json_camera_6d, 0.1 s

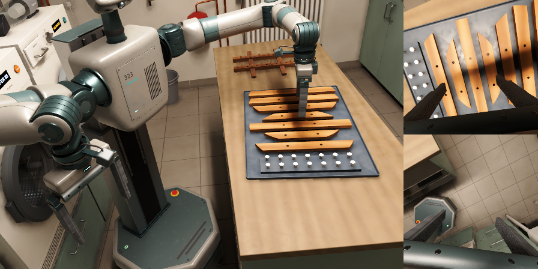R -221 178 720, 12 79 61, -56 56 -61, 128. L 362 -114 1178, 11 80 58, 18 -59 79, 128. Base. Camera 791, -12 -79 -60
{"right": {"position": [-0.221, 0.178, 0.720], "rotation": [0.823, 0.262, -0.504, -0.555, 0.561, -0.614], "gripper": 0.128}, "left": {"position": [0.362, -0.114, 1.178], "rotation": [-0.978, -0.012, 0.209, 0.175, -0.594, 0.785], "gripper": 0.128}, "base": [0.000, 0.000, 0.000]}

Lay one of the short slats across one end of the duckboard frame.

{"right": {"position": [-0.221, 0.178, 0.719], "rotation": [0.823, 0.262, -0.505, -0.556, 0.559, -0.615], "gripper": 0.128}, "left": {"position": [0.371, -0.129, 1.225], "rotation": [-0.987, 0.022, 0.159, 0.113, -0.609, 0.785], "gripper": 0.128}, "base": [0.000, 0.000, 0.000]}
